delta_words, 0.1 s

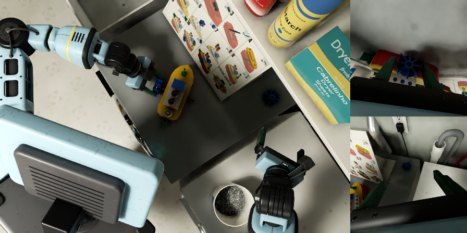R 301 800 -12, 35 70 62, 87 1 -49, 110. L -70 1029 198, 54 78 -30, 38 10 92, 59. Base. Camera 1069, 0 100 8, 100 0 0

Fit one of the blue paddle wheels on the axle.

R right 0 L right 9 near 4 tipaway 0 close 11 B500500500
